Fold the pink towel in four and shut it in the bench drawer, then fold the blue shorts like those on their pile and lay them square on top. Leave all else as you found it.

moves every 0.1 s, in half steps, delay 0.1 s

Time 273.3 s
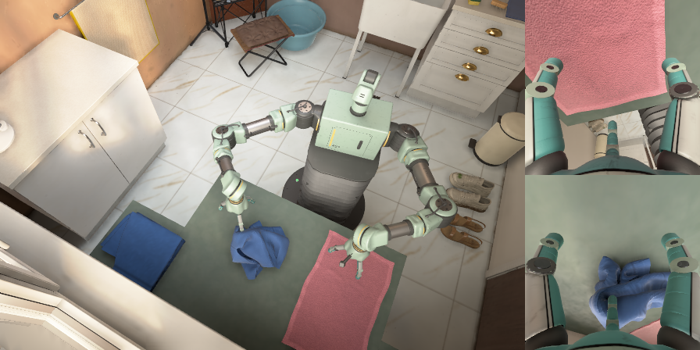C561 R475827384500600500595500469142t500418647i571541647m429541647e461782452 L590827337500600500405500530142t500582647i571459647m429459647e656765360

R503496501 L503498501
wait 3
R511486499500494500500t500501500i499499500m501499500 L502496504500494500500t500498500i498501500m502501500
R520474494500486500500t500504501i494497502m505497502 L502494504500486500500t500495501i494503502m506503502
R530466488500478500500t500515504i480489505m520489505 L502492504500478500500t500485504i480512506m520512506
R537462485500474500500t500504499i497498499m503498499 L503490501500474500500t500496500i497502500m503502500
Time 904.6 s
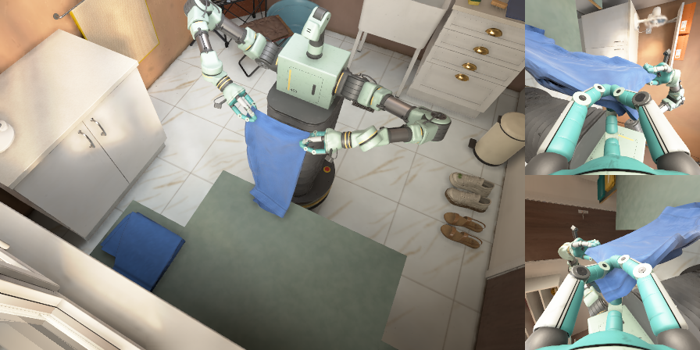C561 R493746450566541438498584554000t500495647i508498647m496510648e438701553 L540754425411541521455415472001t500502647i505494648m488491646e659738434

R501442504e498444494 L500440503e497444497
R500440503e499444493 L503438503e497442497
R500438503e501442494 L503438503e497442497
R500440503e499444493 L503440503e497442497
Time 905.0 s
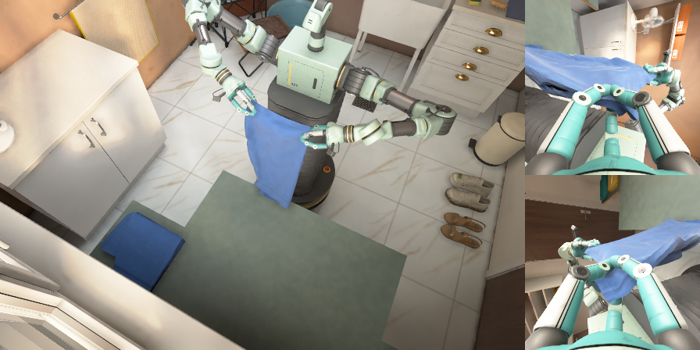C561 R493736450566541438498584553000t500495647i508498647m496510648e438690553 L540744425411541521455415472001t500502647i505494648m488491646e659727434

R500446503e496446493 L500446503e497442497
R500456503e492456491 L500456503e497450497
R500472503e492470491 L500472503e497466497
R500484503e495486494
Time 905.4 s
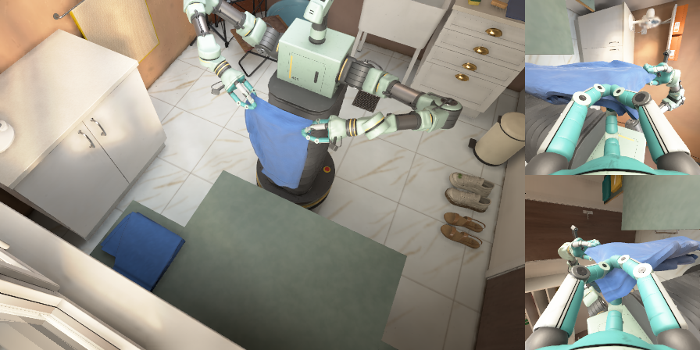C561 R493728450566541438498584553000t500495647i508498647m496510648e437682553 L540736425411541521455415472001t500502647i504494648m488491646e659719434

hold
hold
hold
hold
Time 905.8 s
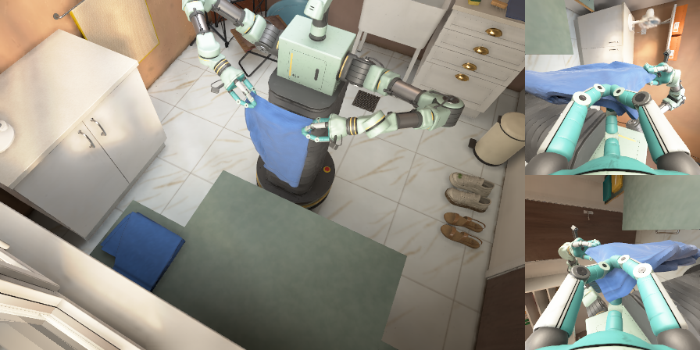C561 R493727450566541438498584554000t500495647i508498647m496510648e437681552 L540735425411541521454415472001t500502647i504494648m488491646e659718433

hold
hold
hold
hold
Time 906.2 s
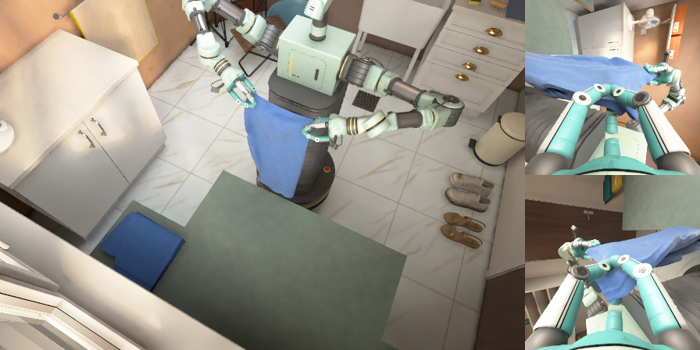C561 R493727450566541438498584553000t500495647i508498647m496510648e437681553 L540735425411541521455415472001t500502647i505494648m488491646e659718434

hold
hold
hold
hold
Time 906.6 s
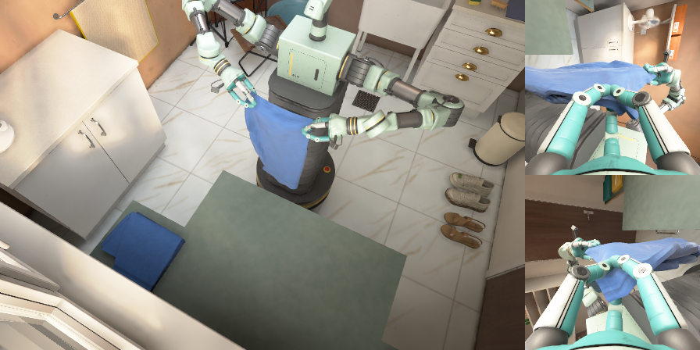C561 R493727450566541438498584553000t500495647i508498647m496510648e437681553 L540735425411541521455415472001t500502647i504494648m488491646e659718433

hold
hold
hold
hold
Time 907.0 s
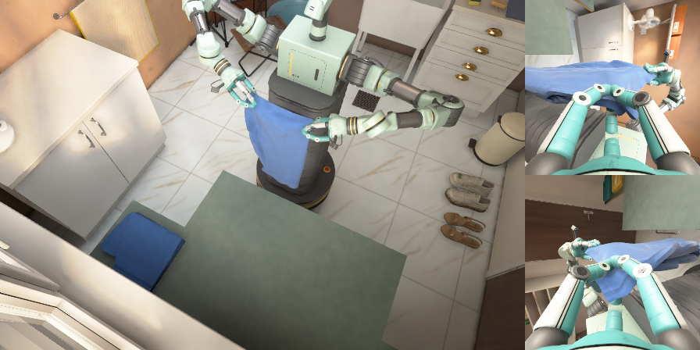C561 R493727450566541438498584553000t500495647i508498647m496510648e437681553 L540735425411541521455415472001t500502647i504494648m488491646e659718433

hold
hold
hold
hold
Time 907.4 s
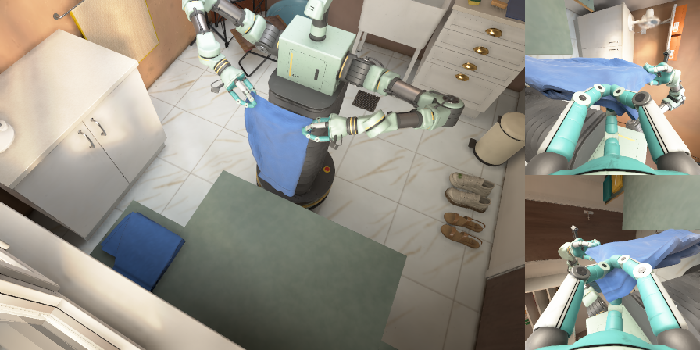C561 R493727450566541438498584553000t500495647i508498647m496510648e437681553 L540735425411541521455415472001t500502647i505494648m488491646e659718433

hold
hold
hold
hold
